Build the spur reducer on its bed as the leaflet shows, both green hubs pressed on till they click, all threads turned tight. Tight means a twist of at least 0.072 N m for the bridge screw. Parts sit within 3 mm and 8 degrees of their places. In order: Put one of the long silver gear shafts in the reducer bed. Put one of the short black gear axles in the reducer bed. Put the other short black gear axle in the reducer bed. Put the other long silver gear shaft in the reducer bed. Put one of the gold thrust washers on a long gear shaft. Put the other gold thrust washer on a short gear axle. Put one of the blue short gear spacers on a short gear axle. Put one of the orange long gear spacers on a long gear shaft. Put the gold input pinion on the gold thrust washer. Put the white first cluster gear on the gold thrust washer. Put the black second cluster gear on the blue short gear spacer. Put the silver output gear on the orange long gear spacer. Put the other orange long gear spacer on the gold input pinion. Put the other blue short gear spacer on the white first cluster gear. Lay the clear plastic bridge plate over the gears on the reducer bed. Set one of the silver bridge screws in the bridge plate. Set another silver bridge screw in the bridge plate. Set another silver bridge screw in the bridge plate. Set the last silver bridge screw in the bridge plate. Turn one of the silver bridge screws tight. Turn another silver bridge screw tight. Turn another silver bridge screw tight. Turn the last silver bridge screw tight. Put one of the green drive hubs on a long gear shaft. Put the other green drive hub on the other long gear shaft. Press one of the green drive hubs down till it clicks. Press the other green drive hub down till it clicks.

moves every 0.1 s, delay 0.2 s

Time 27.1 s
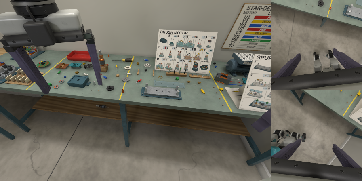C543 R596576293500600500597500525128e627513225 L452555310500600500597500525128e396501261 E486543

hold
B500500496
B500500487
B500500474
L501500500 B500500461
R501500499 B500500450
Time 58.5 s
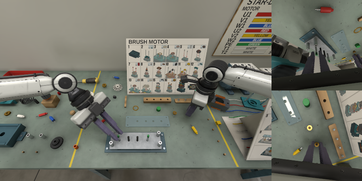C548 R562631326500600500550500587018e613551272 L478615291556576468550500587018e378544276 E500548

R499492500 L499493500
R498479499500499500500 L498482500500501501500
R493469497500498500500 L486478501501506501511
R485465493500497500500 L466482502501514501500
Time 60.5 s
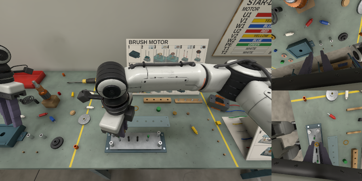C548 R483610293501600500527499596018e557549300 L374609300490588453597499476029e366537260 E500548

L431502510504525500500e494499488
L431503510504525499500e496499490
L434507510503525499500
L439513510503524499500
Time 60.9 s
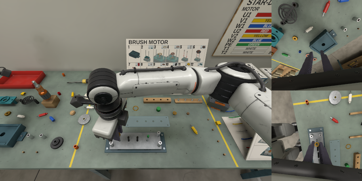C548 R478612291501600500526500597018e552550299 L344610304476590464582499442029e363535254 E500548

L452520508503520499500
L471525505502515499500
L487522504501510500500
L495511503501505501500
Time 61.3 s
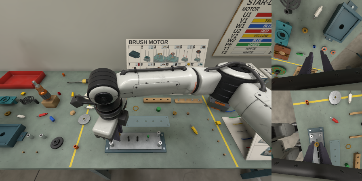C548 R478612291501600500526500597018e552551300 L318617308469593478556499417029e363537253 E500548

hold
hold
hold
R500503500
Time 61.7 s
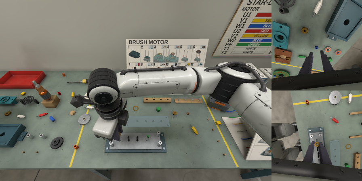C548 R478612291501600500526500597018e552550300 L316621308468593481551500414029e363539254 E500548

R500506500
R500508500
R500510500
R500516500
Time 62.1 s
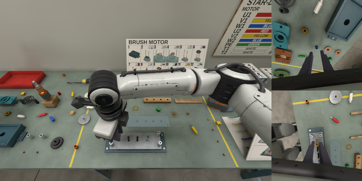C548 R478614291501600500526500597018e552551299 L316621309468593481551500414029e363539254 E500548

R500521500
R500523500
R500521501
R500515500
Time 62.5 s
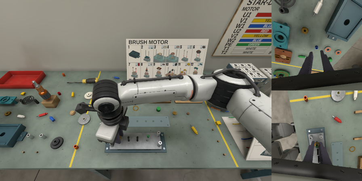C548 R478622291501600500526500597018e553555299 L316621309468593481551500414029e363539254 E500548

R500509500
hold
R500502500
hold
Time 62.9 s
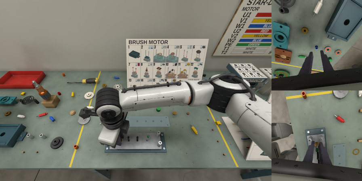C548 R478627291500600500526500597018e553558298 L316621309468593481551500414029e363539254 E500548

hold
R500502500500500500510
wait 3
R499496498
R499485498e499490503
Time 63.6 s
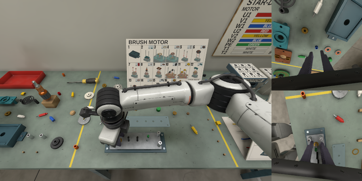C548 R478627291500600500526500597028e553558298 L316621309468593481551500414029e363539254 E500548

R500473500e498484504
R500467500e499482504
R505468502500500500506
R513475507
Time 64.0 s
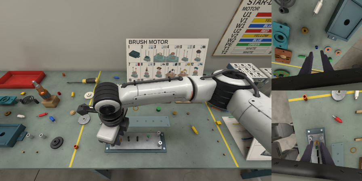C548 R478621291500600500526500597028e553554299 L316621309468593481551500414029e363539254 E500548

R527486515
R542497523
R550504527
R552507527
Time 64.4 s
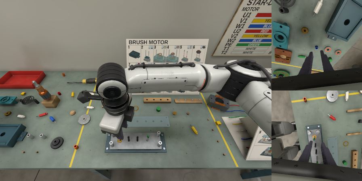C548 R484610294500600500526500597034e559549300 L316621309468593481551500414029e363539254 E500548

R553508527
R553509528
R552509528
R552508528e538495481
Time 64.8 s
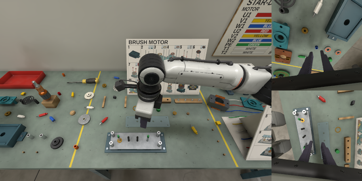C548 R507613306500600500526500597034e581549295 L316621309468593481551500414029e363539254 E500548

R552508528
R552509528
R544512524
R530515516
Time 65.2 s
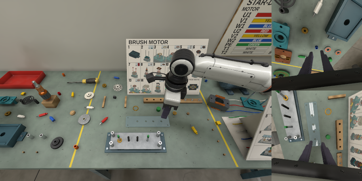C548 R530616319500600500526500597034e598548287 L316621309468593481551500414029e363539254 E500548

R516513509
hold
R501501501
hold
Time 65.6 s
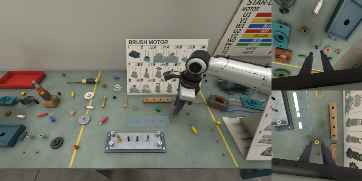C548 R544622326500600499526501597034e605550282 L316621309468593481551500414029e363539254 E500548

hold
R499506499
R499512498
R500516498
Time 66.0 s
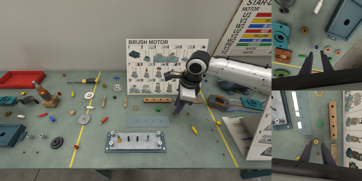C548 R545623327500600500526500597034e605550282 L316621309468593481551500414029e363539254 E500548

R501516499
R500513500
R499508500
R500504500
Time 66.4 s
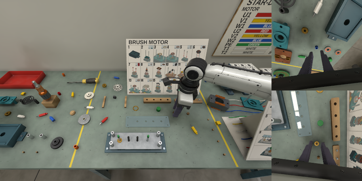C548 R545629326500600500526500597034e604552281 L316621309468593481551500414029e363539254 E500548

hold
hold
R500499500500500500466
hold
hold
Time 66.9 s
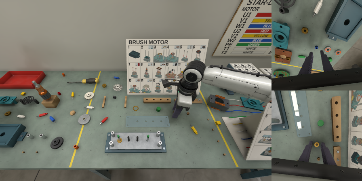C548 R545631326500600500526500597034e604554281 L316621309468593481551500414029e363539254 E500548

hold
hold
hold
hold
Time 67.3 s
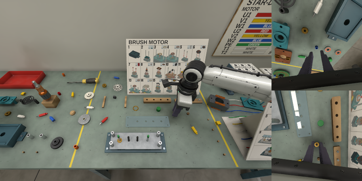C548 R545631326500600500526500597018e604553281 L316621309468593481551500414029e363539254 E500548

hold
R499486500
R496472498
R488465492e499484505
R478466486
R465473479
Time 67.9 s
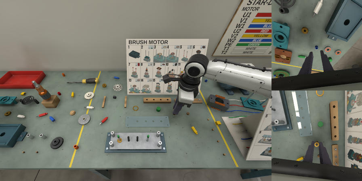C548 R543623325500600500526500597018e604551281 L316621309468593481551500414029e363539254 E500548

R455481473
R449490468
R446496467
R446500467e459503520
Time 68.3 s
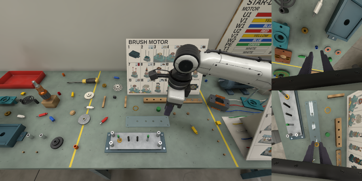C548 R530612317501600500526500597018e598547287 L316621309468593481551500414029e363539254 E500548

R446501467e456503518
R446501466e452505515
R448503468e449507511
R461509476e462507506
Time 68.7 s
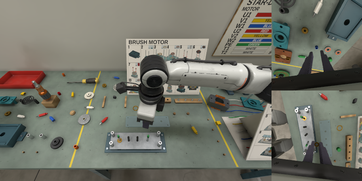C548 R503612300501600500526499597018e580548296 L316621309467593481551500414029e363539254 E500548

R477514485
R490510494
R497503499
hold
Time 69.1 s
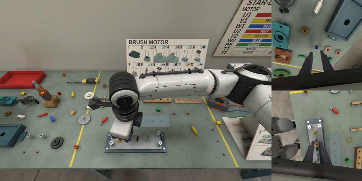C548 R489615291501600500526500597018e563552299 L316621309468593481551500414029e363539254 E500548

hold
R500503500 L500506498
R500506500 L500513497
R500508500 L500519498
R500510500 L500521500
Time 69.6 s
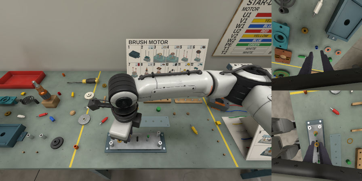C548 R488617291500600500526500597018e562552299 L316622308468593481551500414029e363539254 E500548

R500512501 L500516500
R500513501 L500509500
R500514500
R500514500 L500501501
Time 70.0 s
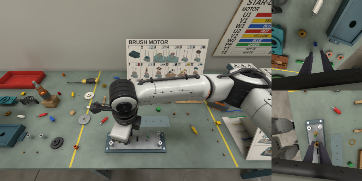C548 R488621291501600500526500597018e562555298 L316630308468593481551500414029e364542255 E500548

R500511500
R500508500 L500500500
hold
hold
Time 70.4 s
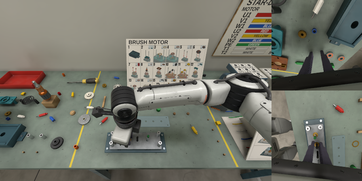C548 R488626291500600500526500597018e562558298 L316631308468593481551500414029e364543256 E500548

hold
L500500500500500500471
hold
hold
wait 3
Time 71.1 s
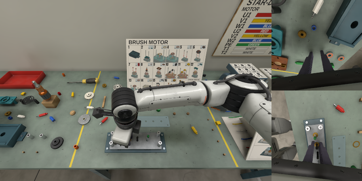C548 R488627291500600500526500597018e562558297 L316631308468593481551500414029e364543255 E500548

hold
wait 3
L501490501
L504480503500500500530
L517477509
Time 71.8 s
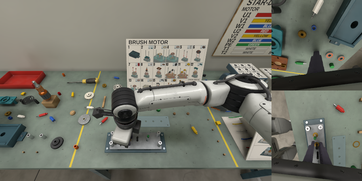C548 R488627291500600500526500597018e562558297 L316631308468593481551500414000e364543255 E500548

L531479517
L540484523e505492511
L541490523e507493516
L531499517
